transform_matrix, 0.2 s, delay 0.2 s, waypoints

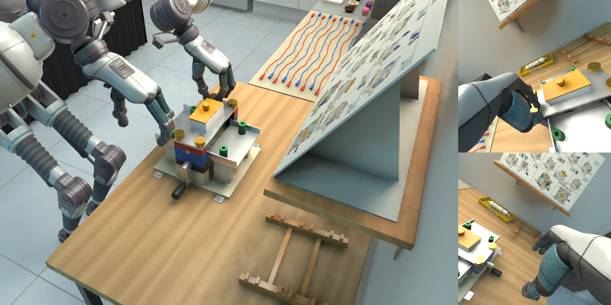R 679 -236 1093, 0 0 -100, 100 -1 0, 86, tips 21 5 153, 34 111 155, 9 112 154. L 665 89 975, -1 1 -100, -98 -20 1, 12, tips 29 -45 152, 33 -75 153, 8 -79 154. Base. Camera 1122 -714 1607, -32 65 -68, 89 45 1
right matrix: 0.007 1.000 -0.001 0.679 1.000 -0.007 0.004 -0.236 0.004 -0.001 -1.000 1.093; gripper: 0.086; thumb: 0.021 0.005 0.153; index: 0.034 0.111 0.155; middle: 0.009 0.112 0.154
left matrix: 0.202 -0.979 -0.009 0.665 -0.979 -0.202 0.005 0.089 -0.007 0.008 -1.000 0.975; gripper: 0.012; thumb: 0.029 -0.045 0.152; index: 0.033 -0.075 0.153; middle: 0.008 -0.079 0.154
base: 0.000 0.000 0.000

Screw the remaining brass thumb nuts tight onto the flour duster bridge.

right matrix: 0.007 1.000 0.000 0.679 1.000 -0.007 0.002 -0.234 0.002 0.000 -1.000 1.093; index: 0.033 0.112 0.155
left matrix: 0.194 -0.981 -0.011 0.666 -0.981 -0.194 0.002 0.091 -0.005 0.010 -1.000 0.978; gripper: 0.013; thumb: 0.029 -0.044 0.152; index: 0.034 -0.076 0.153
base: 0.000 0.000 0.001
